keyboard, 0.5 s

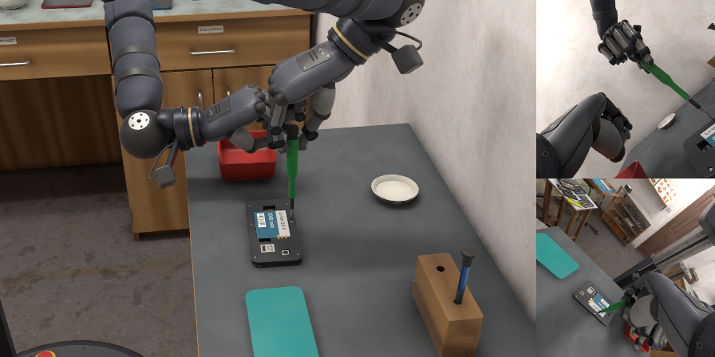R 33 470 789, -9 99 10, -97 -6 -25, 0, tips 14 38 124, 17 62 125, 7 45 62, -10 43 56, -21 39 53. L 36 528 903, 86 49 15, -51 86 8, 0, tips 21 -44 81, 17 -48 124, 6 -44 74, -10 -40 66, -23 -38 60. Base. Camera 1489, 0 56 83, 100 1 0

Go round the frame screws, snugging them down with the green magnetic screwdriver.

R> f3 x1
